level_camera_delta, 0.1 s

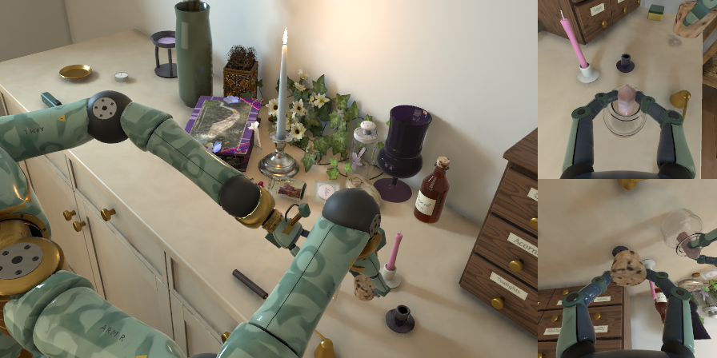R 166 549 485, 30 93 23, -60 0 80, 28, tips 0 -19 96, 0 20 96. L 120 600 575, 82 46 -35, -39 0 -92, 13, tips 0 11 96, 0 -12 96. Camera 1486, 3 61 80, 100 -5 0

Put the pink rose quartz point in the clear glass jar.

R500500500500500500486t500531481i500458467 L499500500500500500488t500490496i500513494
